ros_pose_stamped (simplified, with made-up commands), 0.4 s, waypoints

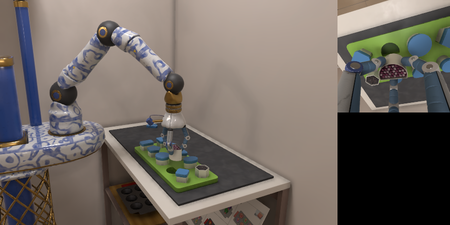R 397 -376 114, 0 0 -100, 69 73 0, 37, tips 0 -26 146, 22 13 146, -24 14 146. Base. Camera -76 -1296 542, 43 86 -27, 90 -44 0
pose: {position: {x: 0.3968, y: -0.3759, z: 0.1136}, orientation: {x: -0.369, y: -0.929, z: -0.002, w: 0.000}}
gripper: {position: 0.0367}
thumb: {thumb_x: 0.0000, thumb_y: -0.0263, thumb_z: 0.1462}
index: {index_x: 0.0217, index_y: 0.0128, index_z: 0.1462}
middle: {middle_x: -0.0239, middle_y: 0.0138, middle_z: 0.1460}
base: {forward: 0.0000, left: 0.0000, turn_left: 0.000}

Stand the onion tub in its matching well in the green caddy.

pose: {position: {x: 0.3844, y: -0.3850, z: 0.1133}, orientation: {x: -0.335, y: -0.942, z: 0.003, w: 0.003}}
gripper: {position: 0.0225}
thumb: {thumb_x: 0.0000, thumb_y: -0.0135, thumb_z: 0.1413}
index: {index_x: 0.0052, index_y: 0.0037, index_z: 0.1384}
middle: {middle_x: -0.0083, middle_y: 0.0045, middle_z: 0.1396}
base: {forward: 0.0001, left: 0.0004, turn_left: 0.000}
